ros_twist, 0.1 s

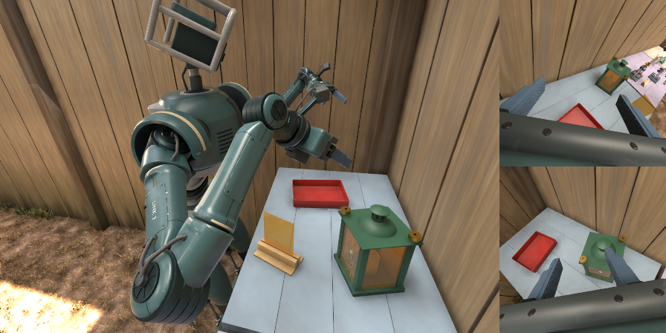R 417 -156 383, 58 54 -60, 71 -70 5, 66. L 437 386 390, 60 -68 -41, -70 -70 13, 110. Base. Camera 385 -665 614, -27 85 -45, 96 27 -6

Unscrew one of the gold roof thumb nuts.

right_twist: {linear: {x: 0.119, y: 0.022, z: -0.106}, angular: {x: -0.02, y: 0.35, z: -0.48}}
right_gripper: {position: 0.066}
left_twist: {linear: {x: 0.000, y: 0.000, z: 0.000}, angular: {x: 0.00, y: 0.00, z: 0.00}}
left_gripper: {position: 0.110}
cmd_vel: {linear: {x: 0.000, y: 0.000}, angular: {z: 0.00}}
